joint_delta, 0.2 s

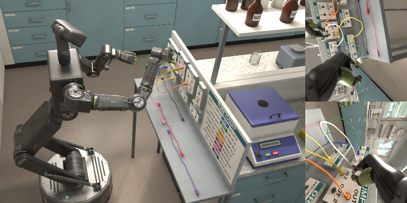R joints 79 9 -45 76 55 -69 -56, 654 27 277, 78 -2 -63, 1 100 -1, 1, tips 15 36 125, 16 59 125, 6 45 62, -10 43 56, -22 41 51. L joints 31 25 -20 142 4 -106 -32, 456 240 159, 53 61 -59, -76 65 0, 12, tips 15 -28 124, 15 -66 125, 6 -44 74, -10 -40 66, -22 -39 60. Torso joints 369. Base. Camera -1 -1487 1373, 26 71 -66, 96 -28 7

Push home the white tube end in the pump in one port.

R500500500499500500500499t501512496i502487496m500500500r500500500l500500500 L484503498496474498516499t500500500i500500500m500500500r500500499l500500500 B500500500
